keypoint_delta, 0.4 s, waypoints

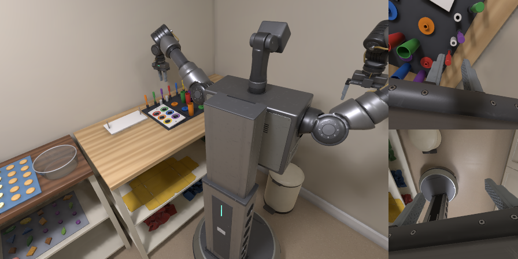R 686 482 810, 0 100 0, 78 0 -63, 110. L -255 573 1402, 0 100 0, -82 0 57, 32. Base. Camera 754, -4 59 81, 100 7 0

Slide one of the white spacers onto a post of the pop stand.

R500500501 L501629504 B500500500
